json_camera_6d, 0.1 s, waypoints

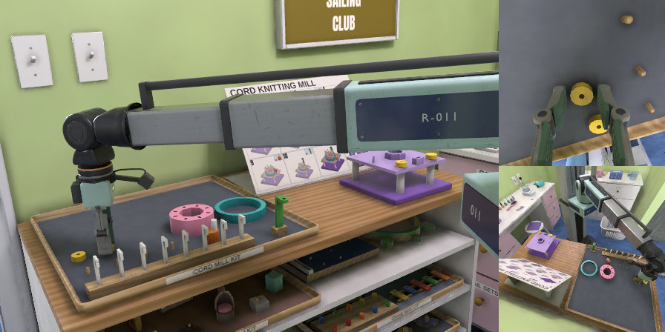R -282 150 940, 5 96 28, 17 27 -95, 37. Base. Camera 421, -5 -96 -28
{"arm": {"position": [-0.282, 0.150, 0.940], "rotation": [0.984, -0.096, 0.151, 0.172, 0.272, -0.947], "gripper": 0.037}, "base": [0.000, 0.000, 0.000]}

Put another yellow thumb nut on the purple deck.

{"arm": {"position": [-0.281, 0.156, 0.942], "rotation": [0.984, -0.096, 0.151, 0.172, 0.272, -0.947], "gripper": 0.037}, "base": [0.000, 0.000, -0.001]}
